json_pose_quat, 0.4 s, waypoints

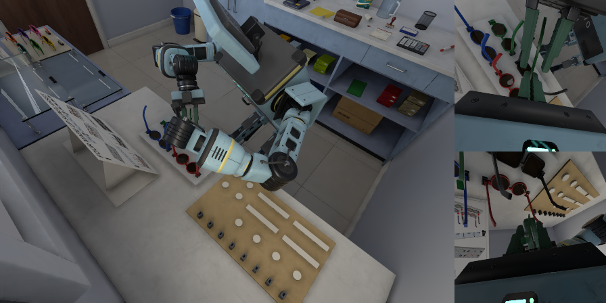R 490 130 194, 26 67 -70, -88 46 12, 26. L 502 155 172, -38 -52 -77, -88 46 12, 3. Base. Camera 702 662 793, -35 -49 -80, -85 52 6
{"right": {"position": [0.490, 0.130, 0.194], "rotation": [0.301, -0.456, 0.801, 0.245], "gripper": 0.026}, "left": {"position": [0.502, 0.155, 0.172], "rotation": [0.317, 0.502, -0.795, 0.125], "gripper": 0.003}, "base": [0.000, 0.000, 0.000]}

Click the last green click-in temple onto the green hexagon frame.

{"right": {"position": [0.489, 0.129, 0.190], "rotation": [0.300, -0.456, 0.801, 0.245]}, "left": {"position": [0.502, 0.154, 0.172], "gripper": 0.000}}
